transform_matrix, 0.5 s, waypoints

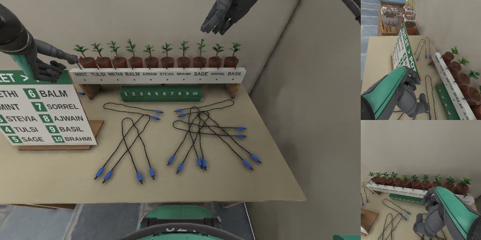R 553 -59 378, -13 65 -75, 98 -4 -21, 14, tips 17 26 106, 17 68 108, 6 43 74, -10 40 66, -21 39 59. L 497 327 307, 65 -31 -70, -5 -93 37, 14, tips 18 -26 106, 17 -67 108, 6 -44 74, -10 -40 66, -22 -40 60. Base. Head 0 43. Camera 137 0 490, 64 0 -77, 0 -100 0
right matrix: 0.163 0.978 -0.130 0.553 0.756 -0.039 0.653 -0.059 0.633 -0.205 -0.746 0.378; gripper: 0.014; thumb: 0.017 0.026 0.106; index: 0.017 0.068 0.108; middle: 0.006 0.043 0.074; ring: -0.010 0.040 0.066; little: -0.021 0.039 0.059
left matrix: 0.763 -0.047 0.645 0.497 0.204 -0.929 -0.310 0.327 0.614 0.368 -0.698 0.307; gripper: 0.014; thumb: 0.018 -0.026 0.106; index: 0.017 -0.067 0.108; middle: 0.006 -0.044 0.074; ring: -0.010 -0.040 0.066; little: -0.022 -0.040 0.060
base: 0.000 0.000 0.000
head: 0.001 0.750

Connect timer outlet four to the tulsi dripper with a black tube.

right matrix: 0.540 0.829 -0.144 0.484 0.730 -0.377 0.570 -0.050 0.418 -0.413 -0.809 0.351; gripper: 0.015; middle: 0.006 0.043 0.075; little: -0.021 0.039 0.060
left matrix: 0.664 0.438 0.605 0.436 0.674 -0.701 -0.233 0.317 0.322 0.563 -0.761 0.229; middle: 0.006 -0.043 0.074
